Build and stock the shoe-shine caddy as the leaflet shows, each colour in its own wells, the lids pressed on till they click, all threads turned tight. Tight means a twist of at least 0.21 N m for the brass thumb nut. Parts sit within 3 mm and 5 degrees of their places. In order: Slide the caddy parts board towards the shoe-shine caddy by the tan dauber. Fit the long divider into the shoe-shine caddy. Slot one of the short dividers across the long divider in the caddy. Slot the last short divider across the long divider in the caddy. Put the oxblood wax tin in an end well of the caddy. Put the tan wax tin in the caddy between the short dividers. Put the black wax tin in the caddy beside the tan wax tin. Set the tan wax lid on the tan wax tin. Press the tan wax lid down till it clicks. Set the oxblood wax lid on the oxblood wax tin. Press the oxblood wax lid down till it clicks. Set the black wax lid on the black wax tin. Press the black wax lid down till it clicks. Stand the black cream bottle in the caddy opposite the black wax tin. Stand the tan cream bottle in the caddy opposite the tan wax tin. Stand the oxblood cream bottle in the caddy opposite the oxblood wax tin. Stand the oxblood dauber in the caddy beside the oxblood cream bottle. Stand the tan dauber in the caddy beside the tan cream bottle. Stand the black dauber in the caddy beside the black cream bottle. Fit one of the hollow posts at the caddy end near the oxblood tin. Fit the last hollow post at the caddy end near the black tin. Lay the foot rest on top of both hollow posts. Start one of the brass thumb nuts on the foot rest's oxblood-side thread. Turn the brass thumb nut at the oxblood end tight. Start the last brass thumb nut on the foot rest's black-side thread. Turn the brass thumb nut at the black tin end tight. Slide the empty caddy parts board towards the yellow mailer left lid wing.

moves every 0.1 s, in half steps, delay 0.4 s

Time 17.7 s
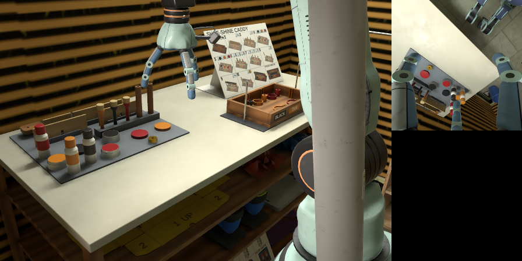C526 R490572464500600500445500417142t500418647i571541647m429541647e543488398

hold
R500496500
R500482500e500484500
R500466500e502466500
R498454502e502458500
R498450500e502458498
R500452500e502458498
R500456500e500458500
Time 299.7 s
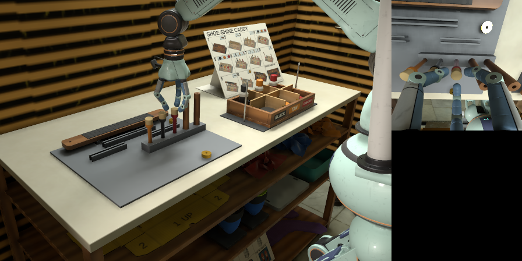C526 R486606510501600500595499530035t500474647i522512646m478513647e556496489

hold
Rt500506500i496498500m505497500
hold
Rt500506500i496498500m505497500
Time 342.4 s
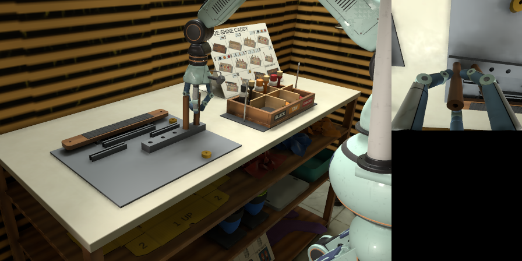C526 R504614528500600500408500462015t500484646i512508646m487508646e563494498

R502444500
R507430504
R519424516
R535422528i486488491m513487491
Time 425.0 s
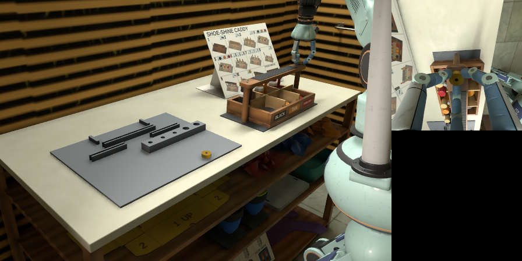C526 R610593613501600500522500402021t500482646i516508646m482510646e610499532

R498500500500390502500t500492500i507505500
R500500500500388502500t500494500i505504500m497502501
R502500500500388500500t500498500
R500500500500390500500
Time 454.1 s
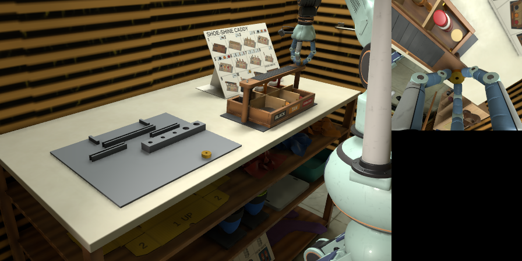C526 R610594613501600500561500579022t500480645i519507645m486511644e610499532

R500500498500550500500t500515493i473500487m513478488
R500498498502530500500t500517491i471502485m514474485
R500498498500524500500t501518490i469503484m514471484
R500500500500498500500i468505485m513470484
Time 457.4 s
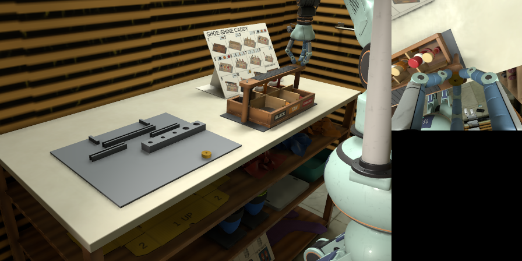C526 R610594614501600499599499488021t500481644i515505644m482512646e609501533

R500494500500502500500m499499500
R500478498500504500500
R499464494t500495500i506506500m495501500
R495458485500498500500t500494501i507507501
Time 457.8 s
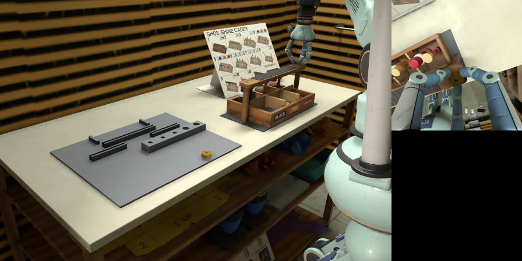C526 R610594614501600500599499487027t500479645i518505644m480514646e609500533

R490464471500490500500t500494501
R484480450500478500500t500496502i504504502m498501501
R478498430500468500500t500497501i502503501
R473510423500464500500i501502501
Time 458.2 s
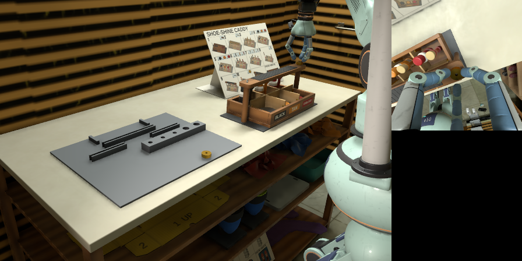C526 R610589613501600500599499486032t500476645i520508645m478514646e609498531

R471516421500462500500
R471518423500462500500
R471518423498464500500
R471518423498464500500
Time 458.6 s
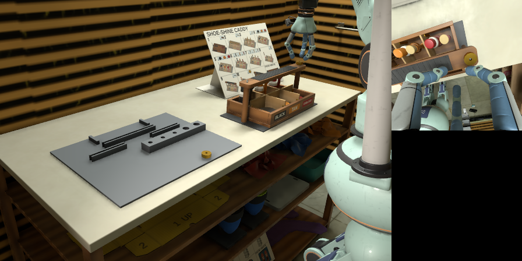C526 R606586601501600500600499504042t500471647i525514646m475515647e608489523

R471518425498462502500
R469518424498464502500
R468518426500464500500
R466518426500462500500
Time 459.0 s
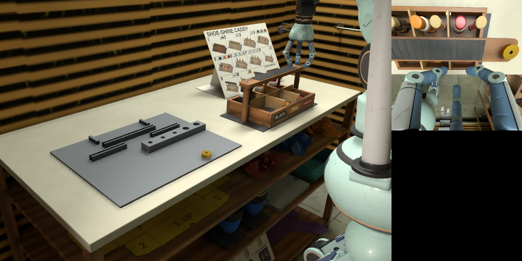C526 R600589586501600501596499528043t500470647i525514647m474515647e605481512

R464518427498464500500
R464518429498464500500
R462518429500464500500
R458518428500464502500
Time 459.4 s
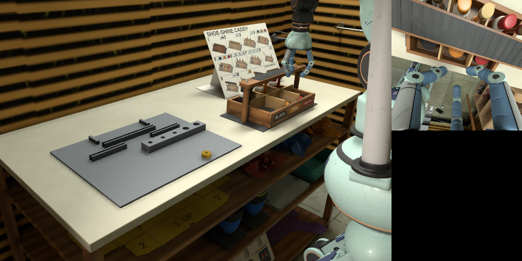C526 R593593569501600501584499554043t500470647i525515647m474515647e602475502

R457518430498464502500
R456518434498464500500
R454518435500462500500
R452518435500462502500
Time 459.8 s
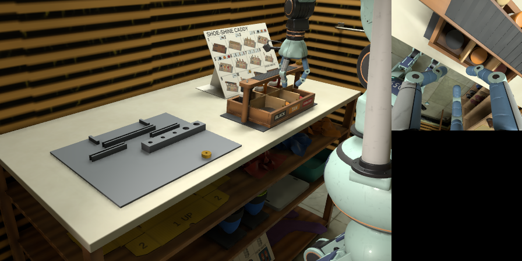C526 R584598551501600501563499578043t500470647i525515647m474515647e600472494

R450518435498464502500
R448518436498464500500
R445520438500464500500
R445520440500464502500
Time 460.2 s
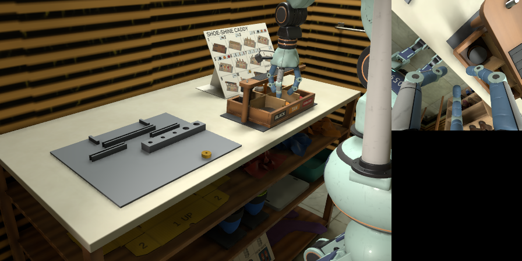C526 R574602537501600501538499592043t500470647i525515647m474515647e598470489

R443518441498464502500
R442518443498464502500
R440518447500464502500
R438518446498462502500
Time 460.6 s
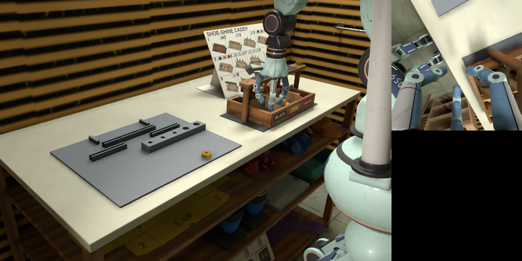C526 R562606523501600501511499599043t500470647i525515647m475515647e593470486

R438518446498462500500
R437518448500464502500
R437518448500464502500
R435518450498462502500
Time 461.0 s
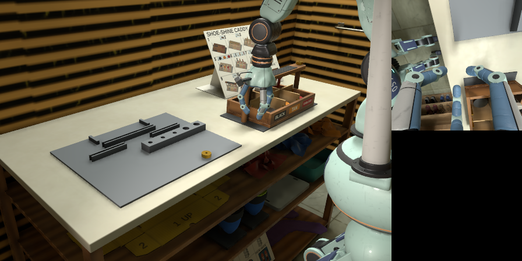C526 R551609512500600501487499599043t500470647i525515647m475515647e587472484

R433518449498462500500
R432518451500464502500
R436516452500464502500
R440518455500466502500
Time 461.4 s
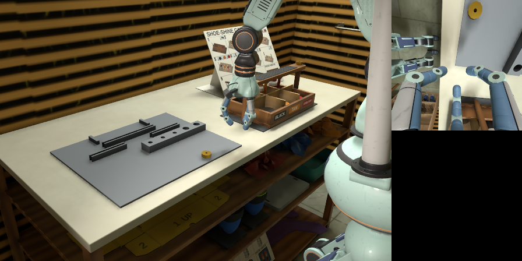C526 R535614499500600501456500590043t500470647i525515647m475515647e577475483

R443520460500468500500
R452522468498474500500
R466522477498482502500
R480520486500492502500
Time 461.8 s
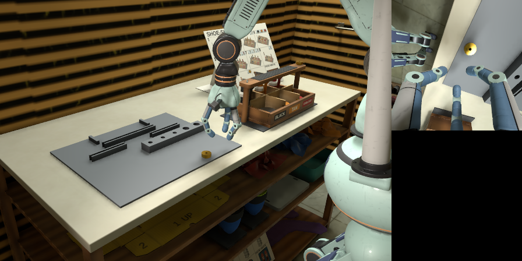C526 R522617490500600500435500576043t500470647i525515647m475515647e567480479

R489516494
hold
R500502500
hold
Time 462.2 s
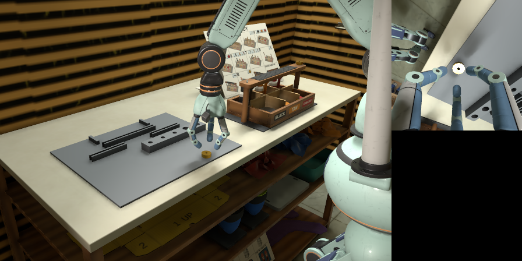C526 R511623482500600500421500562043t500470647i525515647m475515647e559486477

hold
hold
R502514500
R502528500500498500500
R500530500
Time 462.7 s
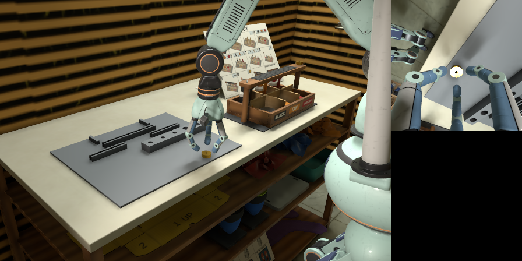C526 R511624481500600500421500562043t500470647i525515647m475515647e557488477

R500522500
R500510500
hold
hold
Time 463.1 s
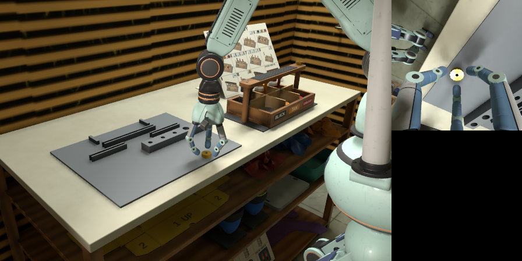C526 R511627481500600500421500561043t500470647i525515647m475515647e555489477

Rt500505500i496498500m505497500
hold
Rt500505500i496498500m505497500
Rt500505500i496498500m505497500
Rt500505500i496498500m505497500
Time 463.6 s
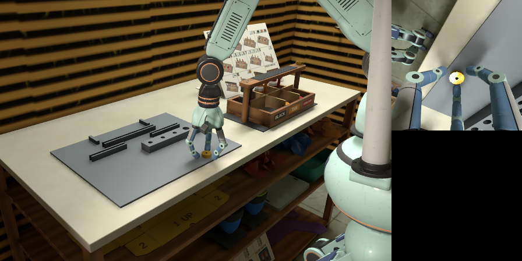C526 R511630481500600500421500561043t500471647i525515647m475515647e553491477

Rt500505500i496497500m505497500
Rt500503500i496497500m503498500
Rt500499500i498499500m500499499
Rt500505498i495497498m507496497
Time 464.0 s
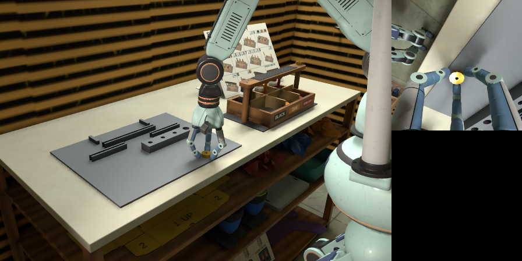C526 R511630481500600500421500561032t500476647i521512647m480512647e553491477

Rt500509496i490495495m512493494
hold
hold
Rm510494495
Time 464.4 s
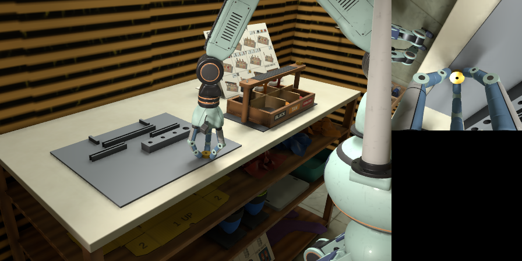C526 R511630481500600500421500561027t500478647i519511647m482510647e553491477

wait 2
R500484500
R502466502500498500500
R505454507500490500500
R507454514500482500500t500508497i490494495m511494495
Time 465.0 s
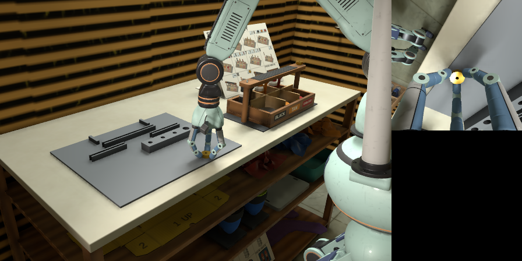C526 R511630481500600500421500561024t500480646i518510647m483510647e553491477

R510460518500474500500t500509496i489493494m513493494
R512466523500466500500t500510496i488493494m514492493
R513470525500462500500t500511495i487492493
R515474528500464500500
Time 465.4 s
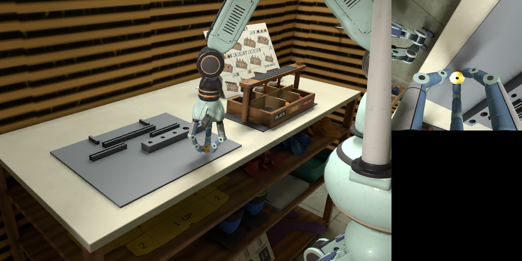C526 R511624482500600500419500558024t500480646i518510647m483510647e558487477

R516476530500464500500
R518478532500464500500
R518480532500464500500
R518482532502464498500
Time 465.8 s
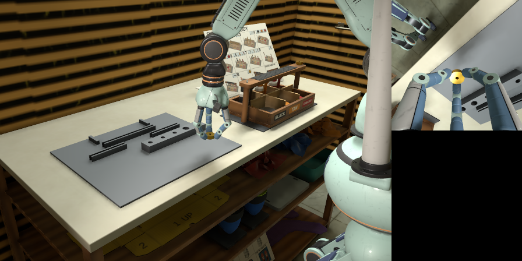C526 R513617486499600500409500541023t500480646i518510646m483509647e564482478

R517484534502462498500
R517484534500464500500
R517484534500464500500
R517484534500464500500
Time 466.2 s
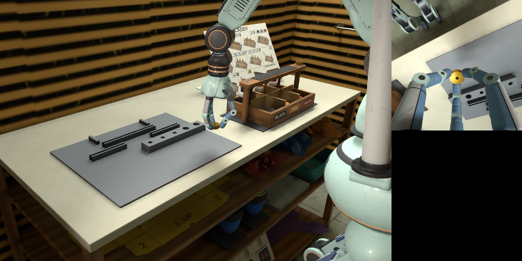C526 R517612493499600499401499515023t500480646i518510646m483509647e569479480

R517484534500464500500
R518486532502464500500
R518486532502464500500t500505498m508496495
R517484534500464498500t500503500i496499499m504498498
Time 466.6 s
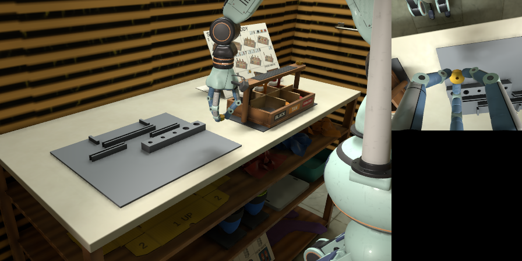C526 R521608501500600499401499483023t500480646i518510646m483509647e573477482

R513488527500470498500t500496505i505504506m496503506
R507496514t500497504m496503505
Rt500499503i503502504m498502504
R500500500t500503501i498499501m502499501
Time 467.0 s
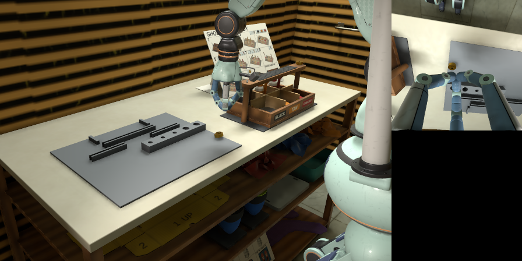C526 R525604508499600499410499457000t500490642i507503641m494503641e577476484

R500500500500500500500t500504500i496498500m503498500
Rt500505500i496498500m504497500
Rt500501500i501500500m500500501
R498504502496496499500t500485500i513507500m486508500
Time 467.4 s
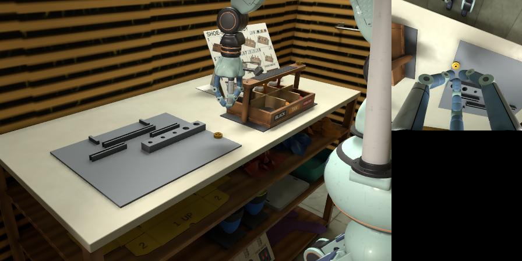C526 R527603512500600499417500445008t500487646i512507646m491505646e579475484

R495510503488488500500t500482500i516509500m482510500
R493514505482480498500t500483499m484509499
R493516507478476496500t500491500i508505500
R495518505476474495500m496502500
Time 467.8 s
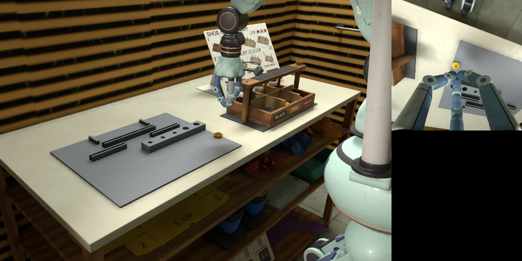C526 R527603512500600499417500445002t500492647i508505647m493504647e579475484

R495518505475474495500
R495518505475474493500
R493518505477474491500
R493518505477474491500
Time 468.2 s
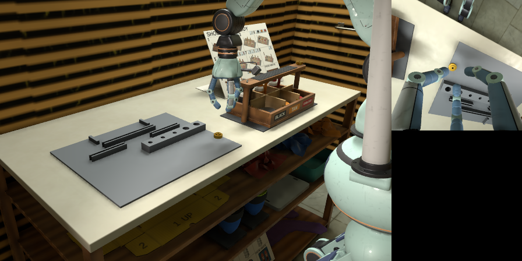C526 R526605513502599489423495436036t500474646i523513647m478513647e575479489

R495518505478474489500
R495520503478474487500
R493520503478474487500
R493518503480474486500
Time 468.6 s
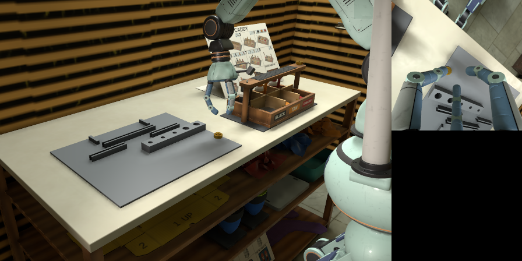C526 R525609513513595470438484423041t500471647i525514646m475514647e567488497

R493520503480472486500
R493520503481474484500
R493520503483474482500
R494520501483474482500
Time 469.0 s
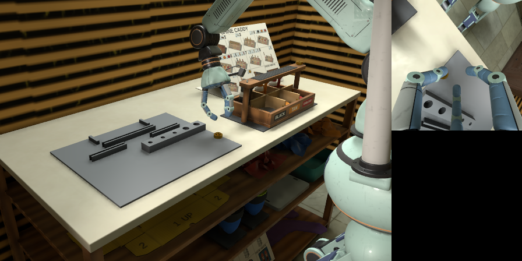C526 R524613514528587459453475416041t500471647i525514646m475514647e559499503

R494520501483474482500
R493520503486474481500
R494520501486474479500
R494520501491482486500
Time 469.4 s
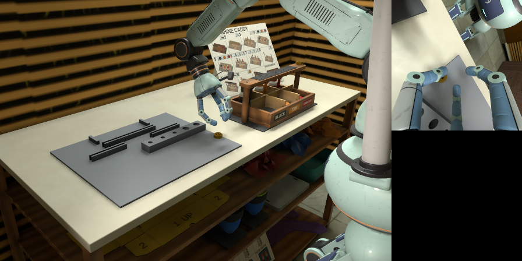C526 R524617515547576455467467411041t500471647i525514646m475514647e550513506

R496520501497492495500
R498514502
R500506500500500500500
hold
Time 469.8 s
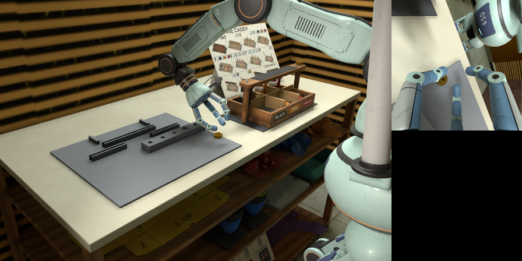C526 R523620515564564457478461410041t500471647i525514646m475514647e542530506

hold
hold
R500502500
R498506502
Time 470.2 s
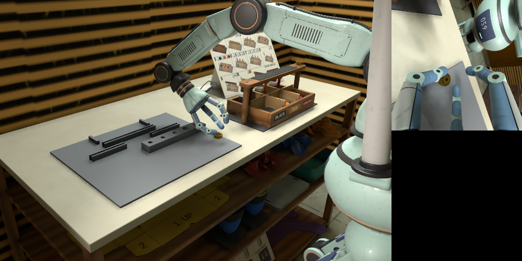C526 R522624515569560459482460410041t500471647i525514646m475514647e540535505

R498510502
R500512500
R500512500
R500510500
R500510500
R500508500
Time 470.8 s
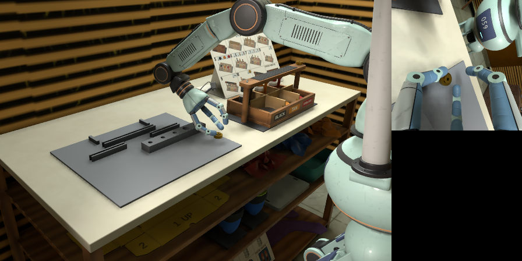C526 R522625515569560459482460410041t500471647i525514646m475514647e540536506

R500506500
R500506500
hold
R500504500
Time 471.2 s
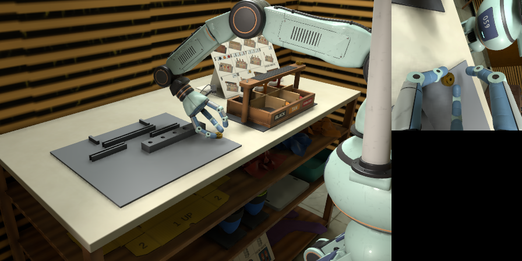C526 R522627515569560459482460410041t500471647i525514646m475514647e539538506

R500504500
R500504500
R500500500
hold
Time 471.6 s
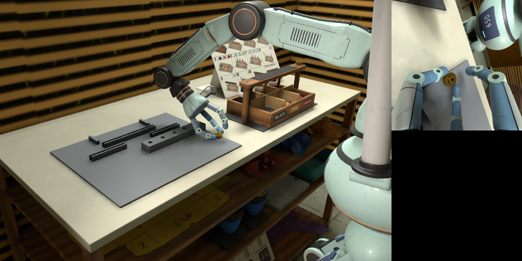C526 R522628515569560459482460410041t500471647i525514646m475514647e539539506

hold
Rm498500500
hold
hold
Rt500506500i496498500m503497500
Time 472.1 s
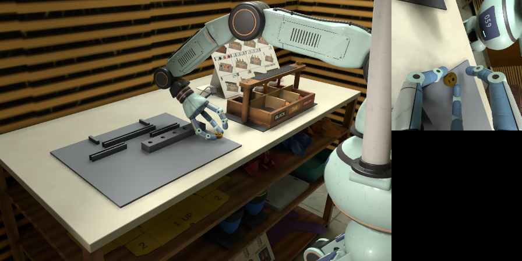C526 R522629515569560459482460410041t500471647i525514646m476514646e539539506

hold
Rt500506500i496498500
Rt500506500i496498500m504498500
Rt500501499i496498500m500501500
Rt500500499i496498500
Ri496497500
Ri496497500m500499500
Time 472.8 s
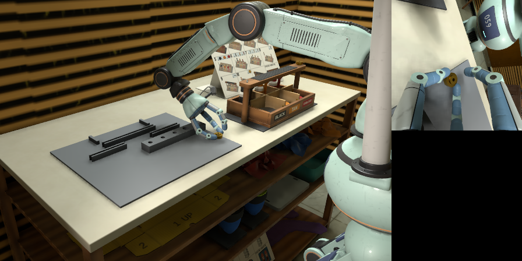C526 R522629515569560459482460410033t500477647i521512646m478512647e539539506

Ri496497500
Ri496498500
Ri495498500
Ri495498500
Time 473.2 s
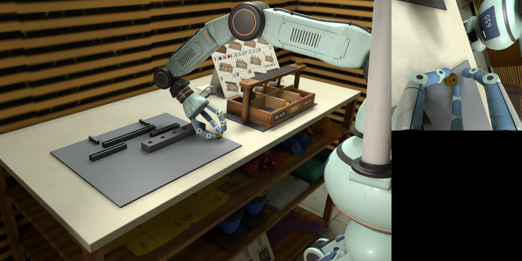C526 R522629515569560459482460410030t500477647i517510647m478514647e539539506

Ri495497500
Ri495497500
Ri495497500
Ri495497500
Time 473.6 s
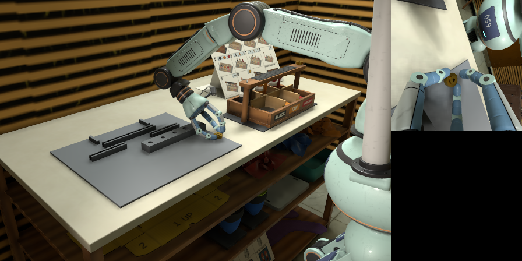C526 R522629515569560459482460410026t500477647i512507647m478513647e539539506

Rt500503499i497498498m504497498
Rt500506498i495497495m508495497
hold
Rt500506498i497498497
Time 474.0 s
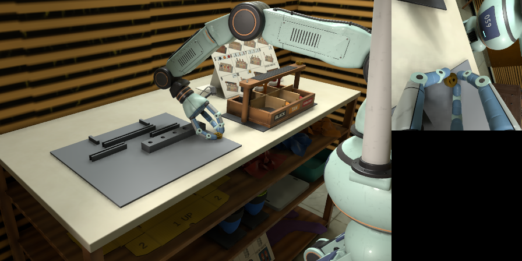C526 R522629515569560459482460410022t500477646i507504647m478513647e539539506

Ri499499500m505495498
Rm505494498
hold
Rt500503499m503496499
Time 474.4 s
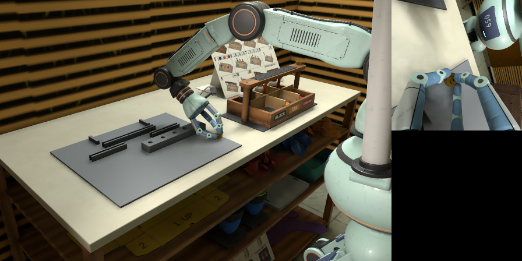C526 R522629515569560459482460410015t500478646i501501643m481513646e539539506

Rt500501500m501499500
Rt500498500i502501500m499501500
Rt500496500i504502500m497502500
Ri504503500m497502499
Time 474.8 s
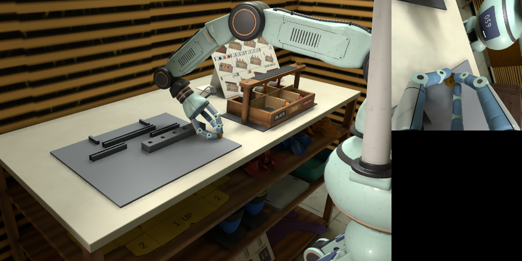C526 R522629515569560459482460410015t500479646i501501643m480513646e539539506

hold
Rt500501500i513507502m500499500
Ri515508503m502497500
Ri514508503
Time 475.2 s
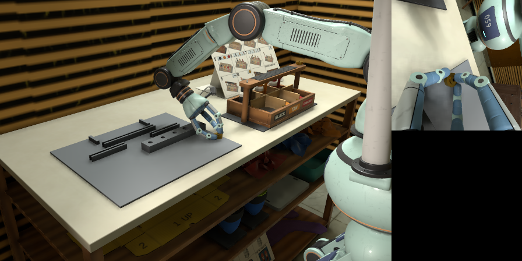C526 R522629515569560459482460410020t500476646i503502643m478514647e539539506

R500502500
R500502498t500505500i500500501m504497500
R500502498m499500500
R500502500t500501500i499500500m500499500
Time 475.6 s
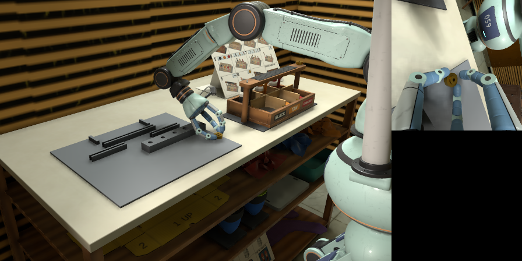C526 R522629515569560459482460410029t500476646i515508645m478514646e539539506

Rt500502498i496498498m505496498
Ri497498498m505495498
Rt500503499
hold
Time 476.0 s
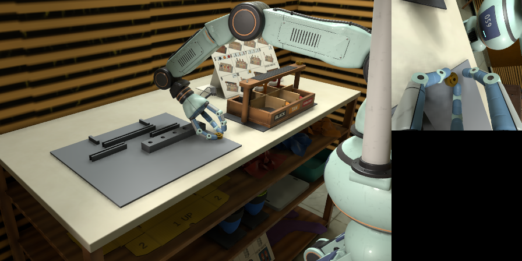C526 R522629515569560459482460410029t500478647i518510647m479513647e539539506

hold
R500498498503500505500
R501494496508500512500
R504492493512500521500
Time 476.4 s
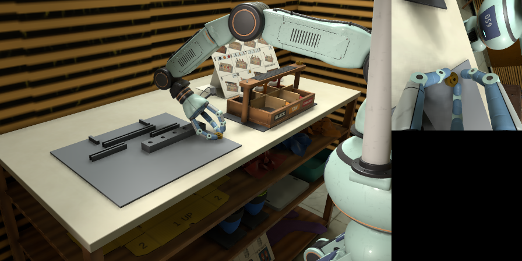C526 R522629515569560459482460410026t500478646i515509645m481513646e539540506

R506492491517500528500
R504492489520500531500t500504499i499499500
R504492489520500531500t500505498i498499499m504495498
R504494489518500532500i497499499m505494498
